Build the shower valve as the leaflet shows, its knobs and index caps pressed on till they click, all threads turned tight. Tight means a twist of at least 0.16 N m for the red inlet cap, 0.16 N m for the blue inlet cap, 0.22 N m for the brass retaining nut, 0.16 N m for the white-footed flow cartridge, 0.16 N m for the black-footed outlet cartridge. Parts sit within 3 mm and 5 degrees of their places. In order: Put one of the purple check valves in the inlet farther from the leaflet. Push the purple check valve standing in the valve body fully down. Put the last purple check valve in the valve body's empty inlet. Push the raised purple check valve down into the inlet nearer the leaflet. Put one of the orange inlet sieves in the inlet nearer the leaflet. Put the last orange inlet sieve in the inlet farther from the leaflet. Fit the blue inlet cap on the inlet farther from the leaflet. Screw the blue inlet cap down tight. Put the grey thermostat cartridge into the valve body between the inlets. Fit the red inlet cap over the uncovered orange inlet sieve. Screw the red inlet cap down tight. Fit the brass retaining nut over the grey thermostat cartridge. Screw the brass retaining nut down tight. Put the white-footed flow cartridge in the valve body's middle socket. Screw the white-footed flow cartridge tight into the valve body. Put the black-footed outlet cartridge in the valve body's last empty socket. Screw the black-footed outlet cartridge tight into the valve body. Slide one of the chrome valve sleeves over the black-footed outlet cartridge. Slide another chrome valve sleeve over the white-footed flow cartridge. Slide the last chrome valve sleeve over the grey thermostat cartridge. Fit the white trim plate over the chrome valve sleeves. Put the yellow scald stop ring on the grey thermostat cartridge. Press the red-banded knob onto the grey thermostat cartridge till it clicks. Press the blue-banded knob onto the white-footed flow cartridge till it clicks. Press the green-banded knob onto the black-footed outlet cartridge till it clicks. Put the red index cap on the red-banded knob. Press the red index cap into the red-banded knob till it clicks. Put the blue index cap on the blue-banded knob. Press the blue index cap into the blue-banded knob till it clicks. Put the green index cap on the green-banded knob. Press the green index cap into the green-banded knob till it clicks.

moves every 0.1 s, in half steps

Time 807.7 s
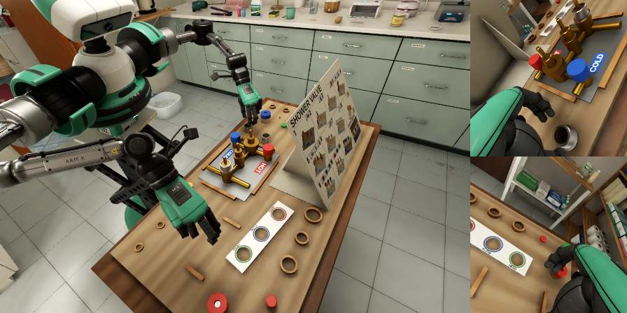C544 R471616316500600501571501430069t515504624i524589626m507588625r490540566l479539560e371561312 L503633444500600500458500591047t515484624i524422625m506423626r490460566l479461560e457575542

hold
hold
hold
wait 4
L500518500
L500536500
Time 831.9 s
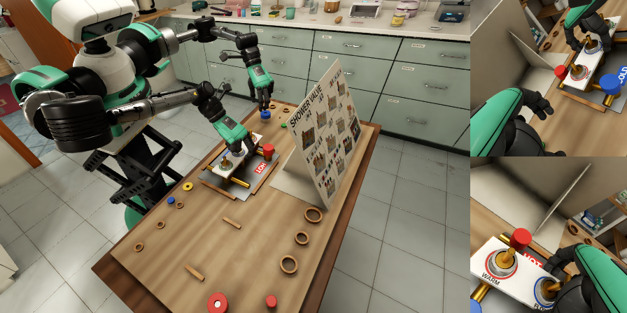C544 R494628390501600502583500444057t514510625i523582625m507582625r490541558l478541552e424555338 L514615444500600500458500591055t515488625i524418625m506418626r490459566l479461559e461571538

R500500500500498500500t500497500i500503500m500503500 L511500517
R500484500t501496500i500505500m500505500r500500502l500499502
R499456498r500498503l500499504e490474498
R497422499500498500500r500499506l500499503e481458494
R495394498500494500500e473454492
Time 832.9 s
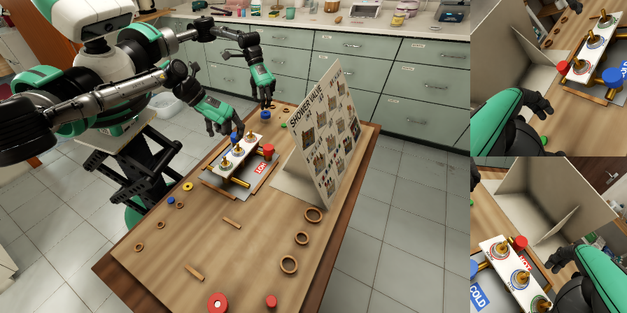C544 R483607385501600502599500486067t515505625i523587625m507587625r490540566l478539558e402550323 L516615446500600500458500591055t515488625i524418625m506418626r490459566l479461559e461571538

R434552469500424500500e402552445
R434554469500424500500e406552459
R434554469500424500500e412548469
R433554467498424501500e421542478
R434554469498422501500
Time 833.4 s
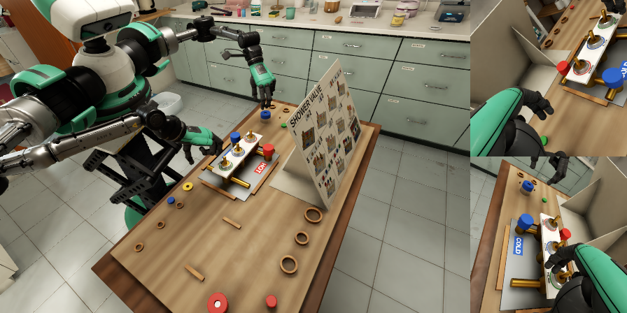C544 R465621377500600501585499553067t515505625i523587625m507587625r490540566l479540559e378562312 L516615446500600500458500591055t515488625i524418625m506418626r490459566l479461559e461571538

R437554470500424500500
R439556469500428500500
R448554473498438501500
R460548480499452503500
R476534488501470502500
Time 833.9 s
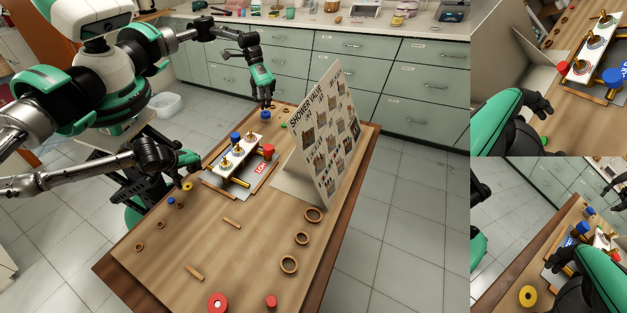C544 R450635370500600500541500591067t515505625i523587625m507587625r490540566l479540559e370570311 L516615446500600500458500591055t515488625i524418625m506418626r490459566l479461559e461571538

R488516495500486500500
R497504499
hold
hold
R500518500498500501500t500505500i500495500m500494500
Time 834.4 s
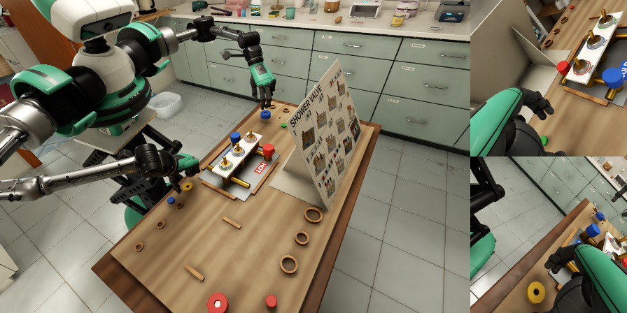C544 R449637369500600500535500594067t515505625i523587625m507587625r490540566l479540559e370570311 L516615446500600500458500591055t515488625i524418625m506418626r490459566l479461559e461571538

R503536501t500510500i500490500m500490500
R501536502t500503500i500498500m500498500
R500526500t500510499i500495500m499496499r500500498l500500499e506496499
Rt500502500m500497500r500500501l500500501e504496500
R500504500t500504500r500500501
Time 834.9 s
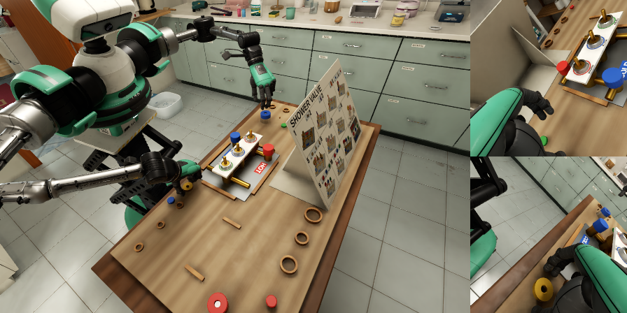C544 R449644369500600500535500594050t515515624i524581625m506579625r490540565l478540559e372571311 L516615446500600500458500591055t515488625i524418625m506418626r490459566l479461559e461571538

Rt500505500i500495500m500498500r500500501l501500500
Rt501514498i500491499m500494499r500500497l501500498
Rt501520496i499489498m499491498
R499502498t501515498i499490499r500500497l500500497
Rt500507499i499491499m500495499r500500497
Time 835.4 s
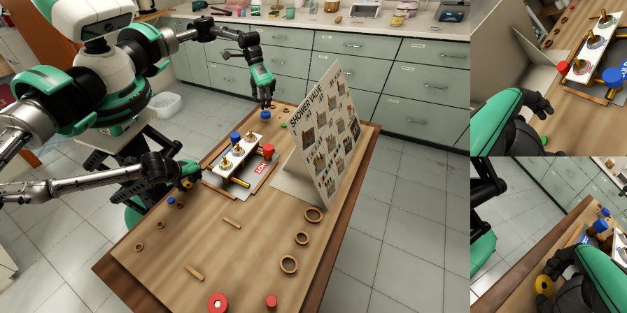C544 R449644369500600500535500594027t516530622i523574624m506571624r490540564l479540557e372571311 L516615446500600500458500591055t515488625i524418625m506418626r490459566l479461559e461571538

Rt499497501i500496500m500499500r500500497l501500498
Rt499498501i500496500m500498501r500500497l501501498
R499500498t499500500r500500497l500501498
Rt500502500l500500498
Rt501504500i500496500m500498500r500501498l500500498
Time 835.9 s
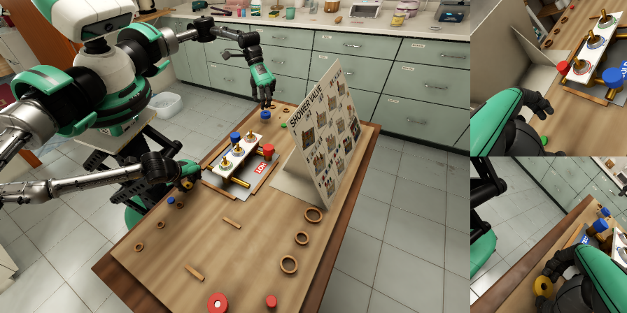C544 R449644369500600500535500594028t515528623i523571625m506569625r490540560l479540554e372571311 L516615446500600500458500591055t515488625i524418625m506418626r490459566l479461559e461571538

Rr500501498l500501498
Rt501505499i500495500m500497500
Rt501506498m500496499r500501498l500501499
Ri500494499
Rr500501499
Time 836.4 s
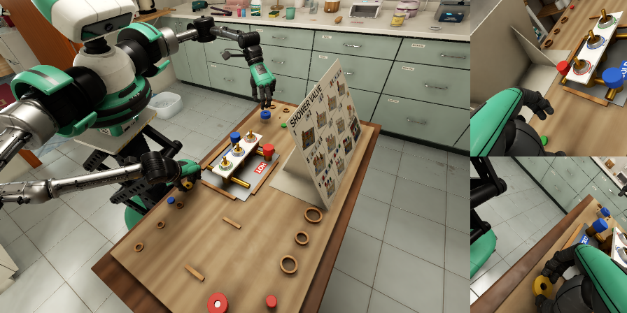C544 R449644369500600500535500594025t516529623i524571626m506568625r490541557l478542551e372571311 L516615446500600500458500591055t515488625i524418625m506418626r490459566l479461559e461571538

Rr499502499l500500499
hold
hold
R497500499t501508499i499494499
hold
hold
R500500500t501507498
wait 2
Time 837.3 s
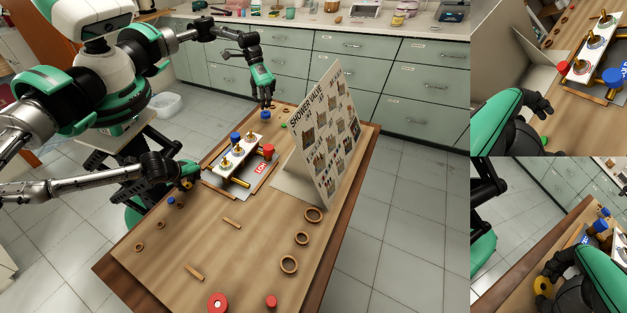C544 R449644369500600500535500594025t516529624i524570626m506568625r490543556l478542551e372571311 L516615446500600500458500591055t515488625i524418625m506418626r490459566l479461559e461571538

R501490502500502500500t501503499i499496499m500498500r500500501l501500501
R505480504500504500500
R516468510500506500500r500499502l501500502
R528462519500510500500t499501500i500497500
R545452531500518500500t499501500m500499500l500499501
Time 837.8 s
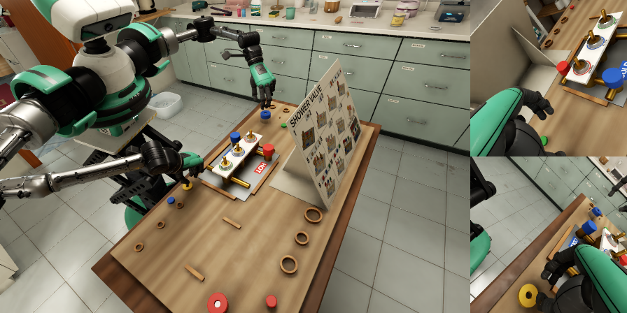C544 R453637372499600500541501591019t516531623i523566625m506566625r490542558l478541553e374569311 L516615446500600500458500591055t515488625i524418625m506418626r490459566l479461559e461571538

R546456532500520500500t498499502i501498501m501496501r500498508l500498507
R528476519t499500502i501497501
Rt499501501i500496500m500496500
Rt500505500i500494500m500494500
Rt500506500i500494500
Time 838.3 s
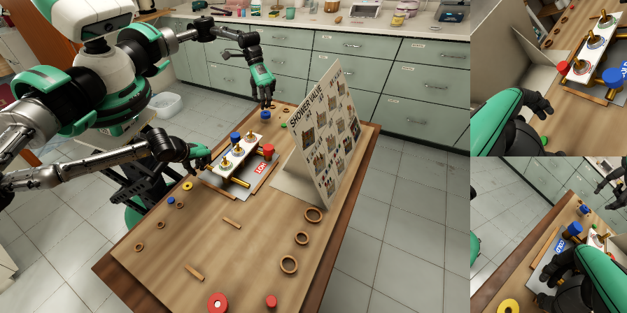C544 R459632375499600500548500588011t515534624i524560626m506559626r490540566l478539559e380567312 L516615446500600500458500591055t515488625i524418625m506418626r490459566l479461559e461571538

Ri500494500m500495500
R501500502t500505500i500493500m500494500
Rt500505500i500493500m500494500
R494500497500496500500t500496500i500505500m500505500
R473504483500482500500t500489499i500515500m500513499
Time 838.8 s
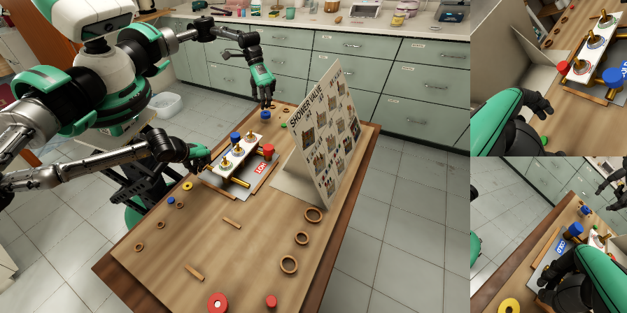C544 R458633375499600500545500589003t515537625i524555626m506556625r490540566l478539559e379567312 L516615446500600500458500591055t515488625i524418625m506418626r490459566l479461559e461571538

R455510474500472500500t500483500i500518500m500518500
R452518473500472500500t500482500i500518499m500518500
R464522478500476500500t500487500i500512499
R481514490
hold
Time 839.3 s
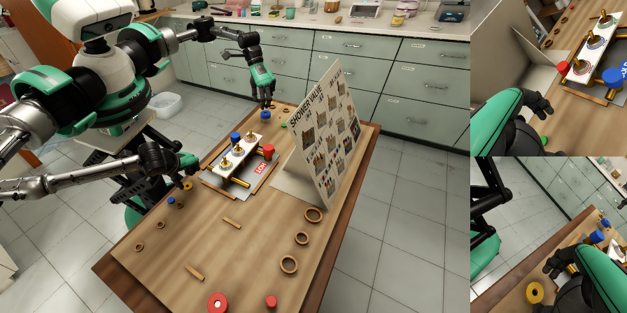C544 R449637370500600500528500596044t515518624i524577625m506576625r490540566l478539559e372570311 L516615446500600500458500591055t515488625i524418625m506418626r490459566l479461559e461571538

Rm500501500
hold
R500506500
R499524498
R499536498
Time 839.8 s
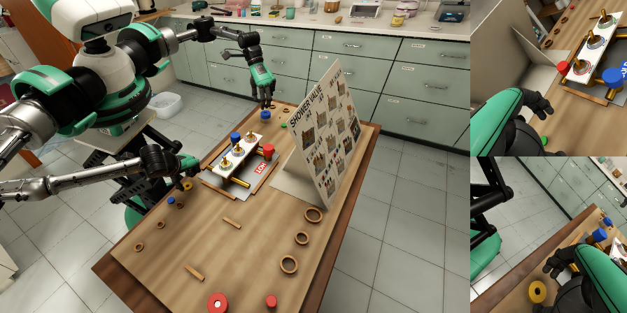C544 R449640370500600500527501596046t515516624i524578625m506577625r490540566l478539559e373571311 L516615446500600500458500591055t515488625i524418625m506418626r490459566l479461559e461571538

R500534500
R500524500
hold
hold
Rt500501500i500499500m500499500
Rt500505500i500495500m500495500
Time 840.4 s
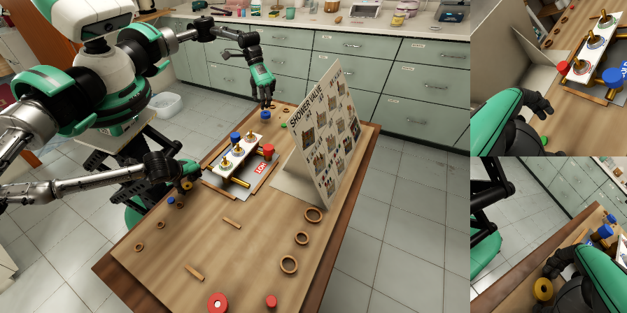C544 R449644369500600500528500596046t515517624i524577625m506577625r490540566l478539559e374572311 L516615446500600500458500591055t515488625i524418625m506418626r490459566l479461559e461571538

hold
Rt500505500i500495500m500495500
Rt500504500i500495500m500495500
Rt500504500i500495500m500495500
Rt500504500i500495500m500495500
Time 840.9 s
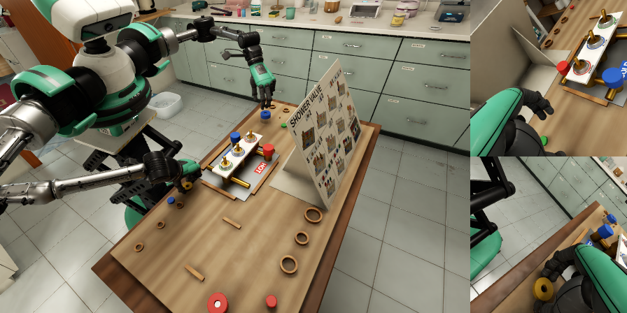C544 R449644369500600499528501596033t515522624i524569625m506570625r490540566l478539559e374572311 L516615446500600500458500591055t515488625i524418625m506418626r490459566l479461559e461571538

Rt500505500i500495500m500495500
Rt500505500i500495500m500495500
Rt500501500i499497500m500495500
Rt500505499i499499500m500499500
Rt501510498i499497499m500498499r500500497l501500498
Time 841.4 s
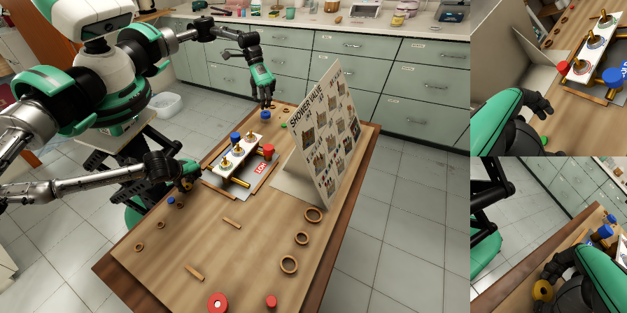C544 R449644370500600499528501596028t515523625i524565626m506565626r490540566l478539559e374572311 L516615446500600500458500591055t515488625i524418625m506418626r490459566l479461559e461571538

hold
Ri500496499m500497499r500500497l501500497
Rt500508499r500500497
Rt500507499l500500498
Rt500508499r500501498l500501498
R500500500t500509498r500501498
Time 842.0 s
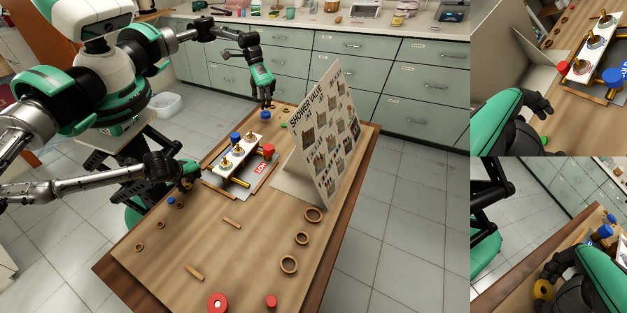C544 R449644369500600499528501596027t515524625i524566626m507566625r490541561l478540555e374572311 L516615446500600500458500591055t515488625i524418625m506418626r490459566l479461559e461571538

R501492502t501510498i499495499m500496499l500501498
R502482504t500507499i499496499m500497499r500501498
R512472514500504500500t501507499r500501499
R525466526500510500500
R543464543500514500500l501500501
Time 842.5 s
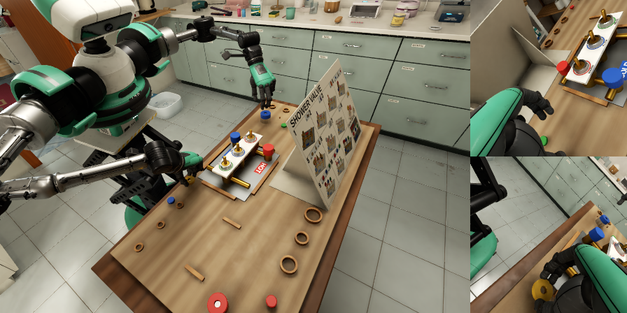C544 R451639372500600499531501595027t515524625i524565626m507566626r490542559l478541553e376571311 L516615446500600500458500591055t515488625i524418625m506418626r490459566l479461559e461571538

R558462560500520500500r500500501
R568460566502526499500e574474516
R572456564501530497500t501508498m499496499
R575454558499534498500t501509498r500500499l500500499
R580450553499536498500i499495499
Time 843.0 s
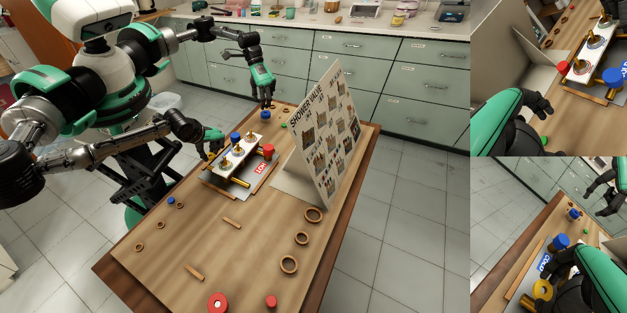C544 R471627389499600499555501583026t515524625i524566626m506566626r490542559l479541554e395564316 L516615446500600500458500591055t515488625i524418625m506418626r490459566l479461559e461571538

R580448549501538497500t501509498r500501498
R580446546502540499500l500500499e565452543
R583446542502542499500
R584446540499542498500
R581456539499540498500
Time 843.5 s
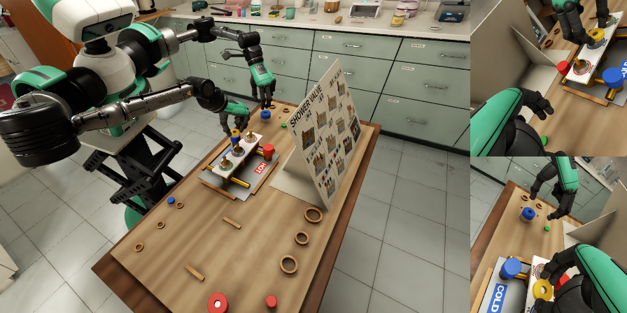C544 R494613401500600500582500558026t515524625i524566626m506566626r490542558l478541553e412553328 L516615446500600500458500591055t515488625i524418625m506418626r490459566l479461559e461571538

R578472536499538498500
R560496528501530497500
R535520516501518497500
R513524504499508498500
Rt501507499i500496499
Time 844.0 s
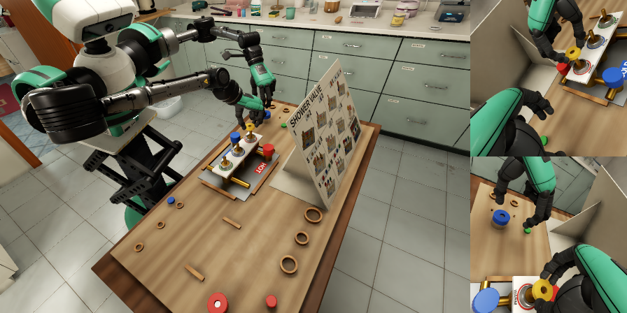C544 R505614406500600500591500542026t515524625i524566626m506566626r490542558l478541553e422550338 L516615446500600500458500591055t515488625i524418625m506418626r490459566l479461559e461571538

Rm500497499r500500501
Rr500499501l501500501
R500500500i499496499
R502502499503500501500
R504506498504500500500
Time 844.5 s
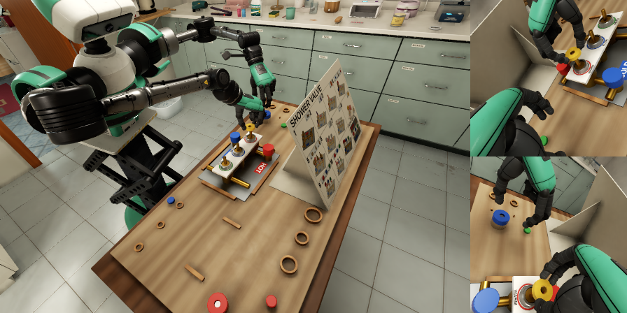C544 R505614406500600501591499542026t515524625i524566626m506565626r490542559l479541553e422550338 L516615446500600500458500591055t515488625i524418625m506418626r490459566l479461559e461571538

R502510499504500500500e499502498
R500514500
R498522501
R498532501
R500532500
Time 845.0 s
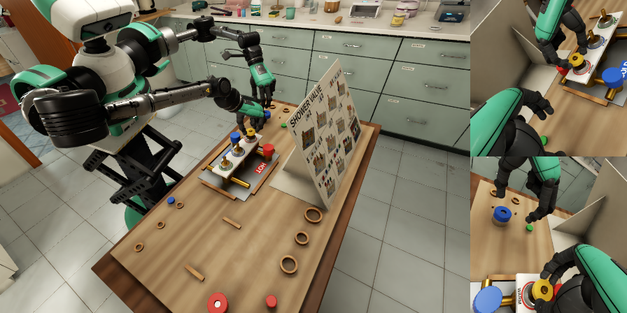C544 R505619406500600502591499542026t515524625i524566626m506565626r490542559l479541553e423552338 L516615446500600500458500591055t515488625i524418625m506418626r490459566l479461559e461571538

R500528500
R498518501
R498506501
hold
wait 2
R500500500t500503499i500498499m500499499
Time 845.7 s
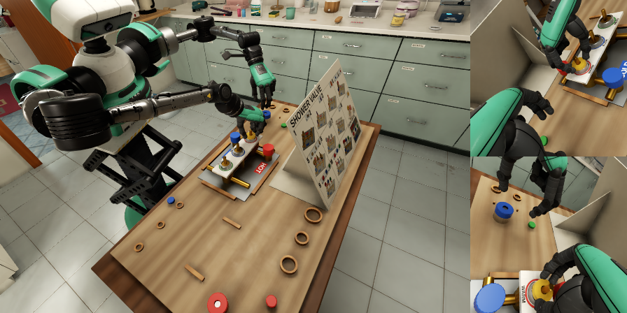C544 R505623406500600502591499542026t515524625i524566626m506565626r490542559l479541553e423554338 L516615446500600500458500591055t515488625i524418625m506418626r490459566l479461559e461571538

R500500500500502500500t500501500i500500501m500499500
Rt500499500i500501500m500501500
R500500500500502500500t500498500i500502500m500502500
Rt500498500i500502499m500503500
R500494500t500497500i500503500m500503500
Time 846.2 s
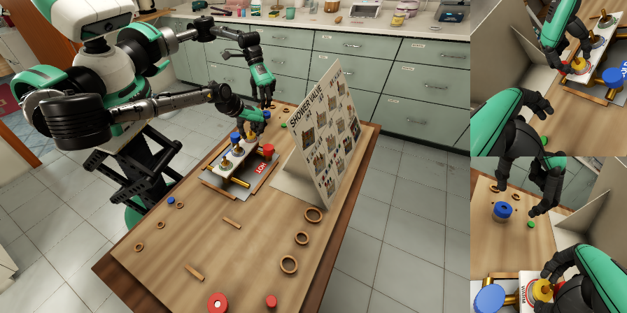C544 R505623406500600502591499541031t514522625i524568626m506568625r490542559l479541553e424554338 L516615446500600500458500591055t515488625i524418625m506418626r490459566l479461559e461571538

R498472501t500493500i500509500m500509500r500500502l500500502
R497450495t501489500i500514500m500513500r500500503l500499504e489476497
R491448462t501492500m500512500r500500504e469476475
R484460422l500498503
R479480396r500500502l500499502
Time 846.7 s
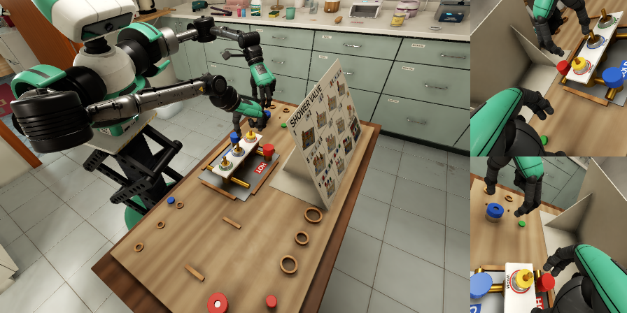C544 R503613395501600502591498540056t515511625i524582626m506582626r490541563l478539558e417551333 L516615446500600500458500591055t515488625i524418625m506418626r490459566l479461559e461571538

R476498384498500501500r500500502l500500502
R476508380e434522447
R477510381e433518454
R477512381r500499501e437522461
R477512381e439526466
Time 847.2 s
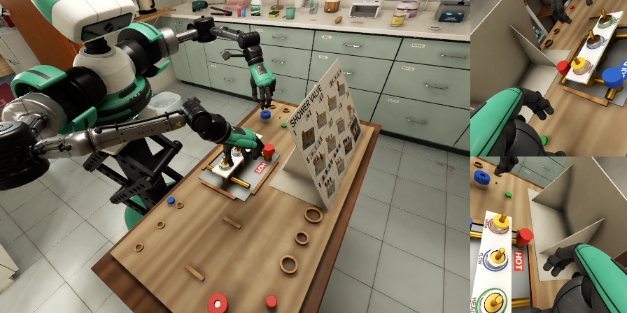C544 R496615364500600502592499540056t515511625i524582626m506583626r490541565l478539559e400556319 L516615446500600500458500591055t515488625i524418625m506418626r490459566l479461559e461571538

R477510381e445526472
R475510382e448522478
R475510382e455520483
R477508381e460516487
R477512381498500501500
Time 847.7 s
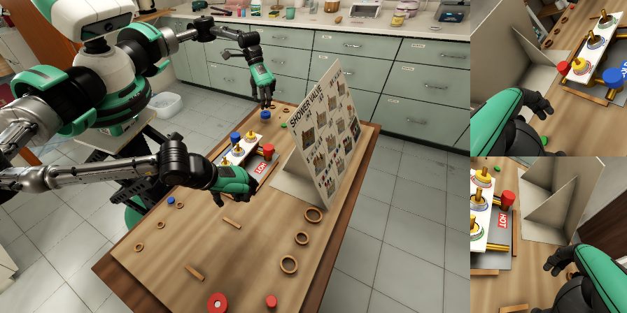C544 R489618332500600501592499540056t515511625i524582626m506583626r490540566l478539559e386562314 L516615446500600500458500591055t515488625i524418625m506418626r490459566l479461559e461571538

R477512381
R477512381498498501500
R477512381
R475512382e500508500
R476516384e513504502
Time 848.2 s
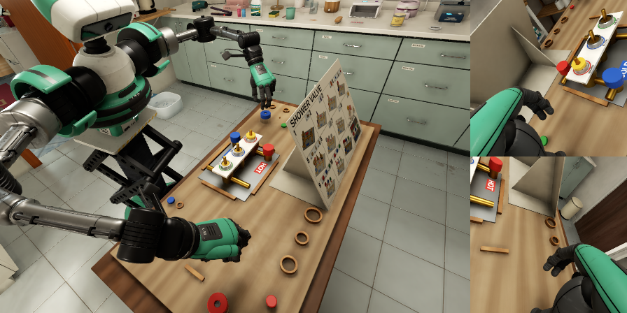C544 R482622300500600501591500541056t515511625i524582626m506583626r490540566l478539559e383567313 L516615446500600500458500591055t515488625i524418625m506418626r490459566l479461559e461571538

R479526394497500499500
R481538406
R486544435
R493544465498500501500
R498528488
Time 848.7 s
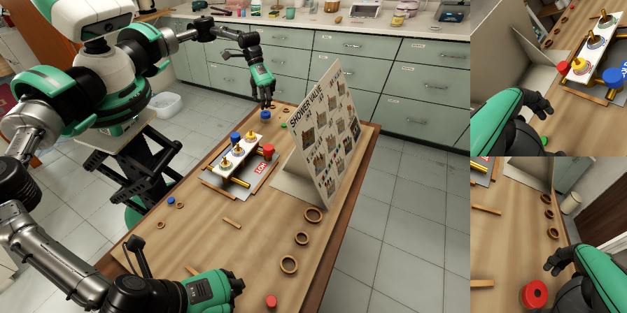C544 R478631282499600500591501541056t515511625i524582626m506583626r490540566l478539559e389571314 L516615446500600500458500591055t515488625i524418625m506418626r490459566l479461559e461571538

hold
hold
hold
R499518498
R501536497
